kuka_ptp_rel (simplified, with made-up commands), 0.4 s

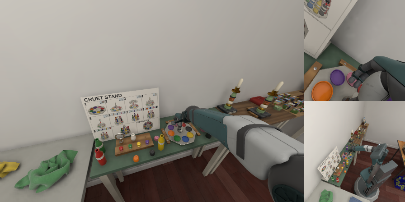R joints -30 9 111 23 0, 512 280 57, 0 -1 -100, 86 51 0, 33, tips 14 21 125, 24 70 125, 6 69 126. Torso joints 399. Base. Camera 19 216 570, 74 38 -55, 46 -89 0

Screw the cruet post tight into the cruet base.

PTP_REL {A1 4.29, A2 -2.35, A3 2.99, A4 -0.42, A5 0.41}
GRIP(30.3)
SET_thumb({thumb_x -2.9, thumb_y -1.2, thumb_z -0.1})
SET_base({forward 0.1, left 0.0, turn_left 0.06})
